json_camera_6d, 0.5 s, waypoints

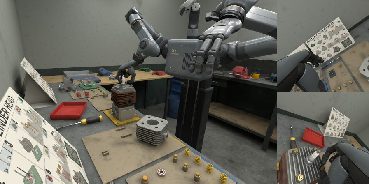R -69 -48 828, -4 95 30, -96 -12 25, 5, tips 16 31 107, 25 61 109, 6 45 64, -14 43 57. L 199 -73 440, -3 96 29, 77 -16 62, 96, tips 17 13 122, 29 -106 123, 6 -107 125, -18 -107 121. Base. Camera 379, 4 -95 -29
{"right": {"position": [-0.069, -0.048, 0.828], "rotation": [-0.271, 0.276, -0.922, -0.962, -0.118, 0.247], "gripper": 0.005, "thumb": [0.016, 0.031, 0.107], "index": [0.025, 0.061, 0.109], "middle": [0.006, 0.045, 0.064], "ring": [-0.014, 0.043, 0.057]}, "left": {"position": [0.199, -0.073, 0.440], "rotation": [-0.640, -0.246, 0.728, 0.768, -0.164, 0.619], "gripper": 0.096, "thumb": [0.017, 0.013, 0.122], "index": [0.029, -0.106, 0.123], "middle": [0.006, -0.107, 0.125], "ring": [-0.018, -0.107, 0.121]}, "base": [0.000, 0.000, 0.000]}

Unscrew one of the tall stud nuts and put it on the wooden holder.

{"right": {"position": [-0.064, -0.048, 0.827], "rotation": [-0.887, 0.106, -0.449, -0.460, -0.290, 0.840], "gripper": 0.007, "thumb": [0.016, 0.030, 0.107], "index": [0.025, 0.063, 0.109], "middle": [0.006, 0.044, 0.074], "ring": [-0.013, 0.041, 0.065]}, "left": {"position": [0.198, -0.073, 0.441], "rotation": [-0.640, -0.246, 0.728, 0.768, -0.162, 0.620], "gripper": 0.096, "thumb": [0.017, 0.013, 0.122], "index": [0.029, -0.106, 0.123], "middle": [0.006, -0.107, 0.125], "ring": [-0.018, -0.107, 0.121]}, "base": [0.000, 0.000, 0.000]}
